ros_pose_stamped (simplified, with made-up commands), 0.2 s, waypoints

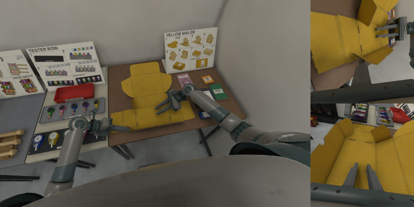R 512 -114 19, 1 73 -68, 100 0 1, 30. L 409 94 50, -2 -76 -64, -1 -64 76, 0. Base. Head -12 58. Camera 117 -14 763, 52 -11 -85, -21 -98 0
right_pose: {position: {x: 0.5125, y: -0.1141, z: 0.0195}, orientation: {x: -0.648, y: -0.650, z: -0.283, w: 0.279}}
right_gripper: {position: 0.0299}
left_pose: {position: {x: 0.4089, y: 0.0936, z: 0.0496}, orientation: {x: 0.907, y: -0.006, z: -0.007, w: 0.421}}
left_gripper: {position: 0.0000}
base: {forward: 0.0000, left: 0.0000, turn_left: 0.000}
head: {pan: -0.210, tilt: 1.013}

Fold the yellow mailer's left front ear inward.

right_pose: {position: {x: 0.5088, y: -0.1149, z: 0.0021}, orientation: {x: -0.653, y: -0.654, z: -0.272, w: 0.270}}
left_pose: {position: {x: 0.4378, y: 0.0638, z: 0.0622}, orientation: {x: 0.907, y: -0.006, z: -0.006, w: 0.422}}
